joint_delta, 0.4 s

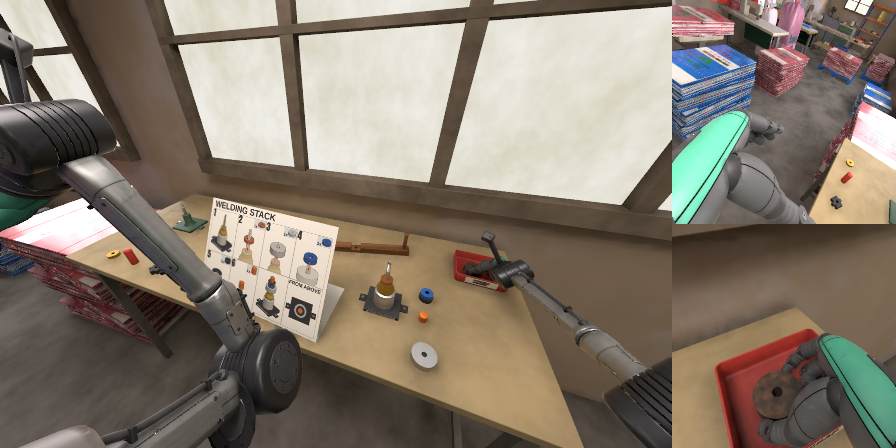R joints 58 27 -51 36 21 -30 97, 743 -361 23, 53 33 -78, 53 -85 0, 40, tips 16 8 125, 16 81 125, 6 45 63, -10 43 56, -22 42 51. L joints 50 -17 20 136 97 93 -116, 345 475 425, 60 52 -60, 65 -76 0, 96, tips 15 12 123, 21 -106 124, 4 -106 125, -13 -107 122, -28 -104 102. Torso joints 292. Base. Camera 125 14 567, 83 14 -54, 15 -99 -1

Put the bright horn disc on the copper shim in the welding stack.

R470572520662504416515512t499493500i499511500m500499510r500498508l501498508 B500500500
